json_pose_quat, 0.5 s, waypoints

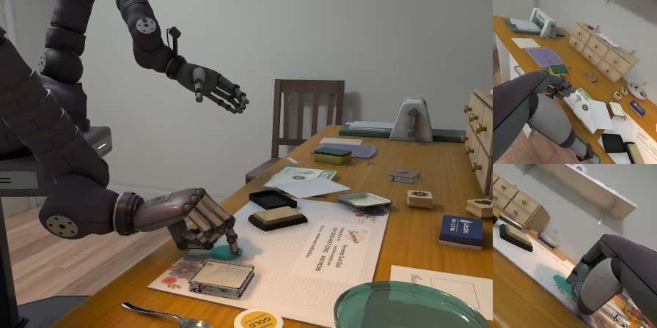R 559 -457 13, 74 -5 -67, 67 -4 74, 0, tips 22 46 89, 15 43 141, 7 35 80, -9 32 70, -22 31 63. L 527 -1 195, 46 -71 -53, -78 -61 13, 114, tips 15 24 137, 21 -109 141, 4 -109 141, -13 -110 136, -28 -111 118. Camera 585 -1088 307, 0 97 -24, 100 0 -1
{"right": {"position": [0.559, -0.457, 0.013], "rotation": [0.297, 0.665, 0.627, 0.278], "gripper": 0.000, "thumb": [0.022, 0.046, 0.089], "index": [0.015, 0.043, 0.141], "middle": [0.007, 0.035, 0.080], "ring": [-0.009, 0.032, 0.070], "little": [-0.022, 0.031, 0.063]}, "left": {"position": [0.527, -0.001, 0.195], "rotation": [0.262, 0.800, -0.356, 0.405], "gripper": 0.114, "thumb": [0.015, 0.024, 0.137], "index": [0.021, -0.109, 0.141], "middle": [0.004, -0.109, 0.141], "ring": [-0.013, -0.110, 0.136], "little": [-0.028, -0.111, 0.118]}}

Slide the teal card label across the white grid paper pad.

{"right": {"position": [0.488, -0.424, 0.011], "rotation": [0.263, 0.592, 0.695, 0.311], "thumb": [0.022, 0.046, 0.088], "index": [0.015, 0.041, 0.139]}, "left": {"rotation": [0.262, 0.800, -0.356, 0.406]}}
